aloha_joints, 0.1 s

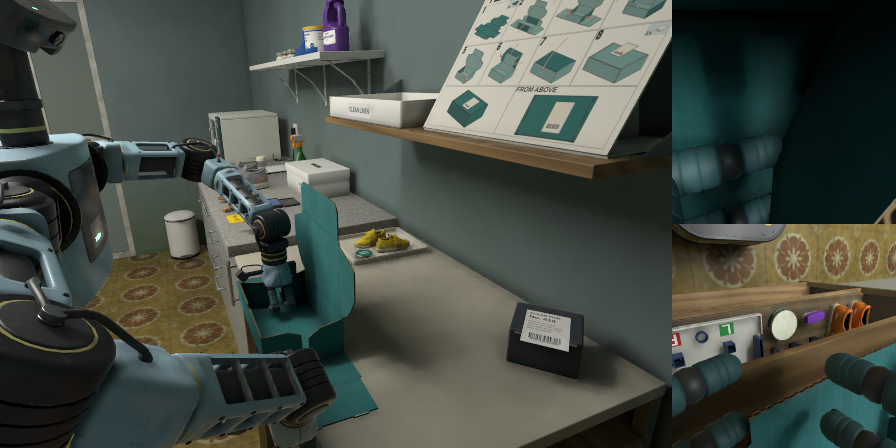R joints 83 80 -119 111 -64 43 99, 358 -250 876, 0 57 -82, 0 82 57, 41, tips 19 -29 113, 19 28 113, -19 28 113, -19 -28 113. L joints 84 34 -111 99 -99 67 158, 440 115 874, 0 0 -100, 0 100 0, 0, tips 18 6 107, 19 -7 107, -19 -7 107, -19 6 106. Torso joints 765. Base. Camera 257 -784 1403, 33 88 -33, 93 -37 -4
[1.468, 0.586, -1.940, 1.729, -1.732, 1.165, 2.765, 0.00, 0.018, 0.006, 0.107, 0.019, -0.007, 0.107, -0.019, -0.007, 0.107, -0.019, 0.006, 0.106, 1.441, 1.395, -2.079, 1.945, -1.119, 0.747, 1.722, 0.37, 0.019, -0.029, 0.113, 0.019, 0.028, 0.113, -0.019, 0.028, 0.113, -0.019, -0.028, 0.113, 0.765, 0.000, 0.000, 0.000]

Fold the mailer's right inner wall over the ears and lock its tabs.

[1.458, 0.590, -1.946, 1.721, -1.739, 1.153, 2.759, 0.00, 0.019, -0.002, 0.103, 0.019, 0.011, 0.087, -0.019, 0.011, 0.087, -0.019, -0.008, 0.096, 1.489, 1.372, -2.115, 1.990, -1.163, 0.723, 1.809, 0.37, 0.019, -0.029, 0.112, 0.019, 0.029, 0.112, -0.019, 0.029, 0.112, -0.019, -0.029, 0.112, 0.765, 0.000, 0.000, 0.000]
